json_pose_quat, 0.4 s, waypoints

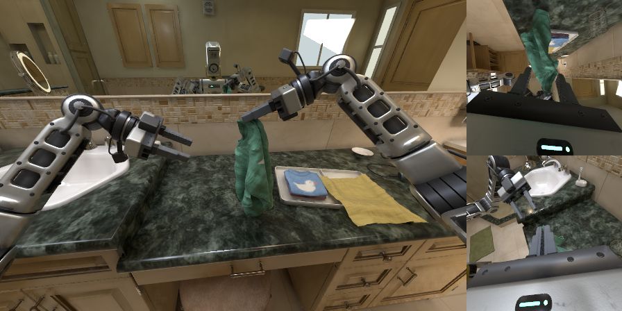R 538 -71 355, 20 86 -47, 97 -23 0, 3. L 512 90 282, 15 -86 -49, 96 0 28, 50. Base. Head -4 28. Camera 131 -6 463, 88 -6 -47, -7 -100 0
{"right": {"position": [0.538, -0.071, 0.355], "rotation": [0.321, -0.672, -0.532, -0.404], "gripper": 0.003}, "left": {"position": [0.512, 0.090, 0.282], "rotation": [0.433, 0.657, 0.560, -0.257], "gripper": 0.050}, "base": [0.000, 0.000, 0.000], "head": [-0.069, 0.490]}

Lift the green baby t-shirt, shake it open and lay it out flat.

{"right": {"position": [0.519, -0.071, 0.358], "rotation": [0.339, -0.604, -0.636, -0.341], "gripper": 0.002}, "left": {"position": [0.495, 0.087, 0.249], "rotation": [0.441, 0.636, 0.554, -0.306]}}
